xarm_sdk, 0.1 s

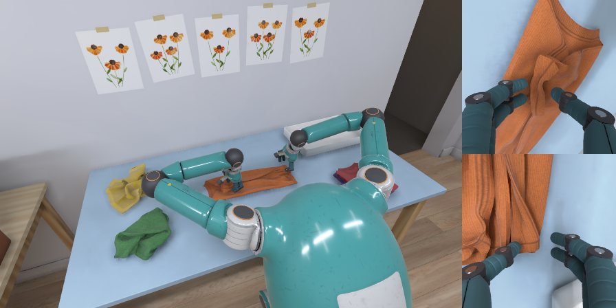R 519 -140 43, 42 0 -91, 91 1 42, 40, tips 0 -33 146, 12 23 147, -12 24 147. L 462 157 55, 36 -1 -93, 87 35 34, 31, tips 0 25 146, 12 -23 147, -12 -24 147. Base. Camera -324 360 843, 77 -21 -60, -30 -95 -6
right.set_servo_cartesian([518.7, -140.4, 42.7, 155.2, 0.2, 90.7])
right.set_gripper_position(269)
right.move_thumb(0.0, -33.5, 146.0)
right.move_index(11.5, 23.5, 146.8)
right.move_middle(-11.5, 23.6, 146.8)
left.set_servo_cartesian([462.2, 156.8, 55.0, 160.1, 8.0, 108.8])
left.set_gripper_position(211)
left.move_thumb(0.0, 24.8, 145.7)
left.move_index(11.5, -23.5, 146.8)
left.move_middle(-11.5, -23.8, 146.6)
base.move(0.0, 0.0, 0.0)

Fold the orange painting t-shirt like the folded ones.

right.set_servo_cartesian([514.0, -135.0, 57.6, 157.4, 1.5, 94.2])
right.set_gripper_position(281)
right.move_thumb(0.0, -32.2, 146.0)
right.move_index(11.5, 24.7, 146.8)
right.move_middle(-11.5, 25.0, 146.8)
left.set_servo_cartesian([464.7, 159.6, 67.6, 162.2, 6.5, 105.8])
left.set_gripper_position(225)
left.move_thumb(0.0, 25.2, 145.4)
left.move_index(11.5, -24.8, 146.9)
left.move_middle(-11.5, -25.1, 146.6)
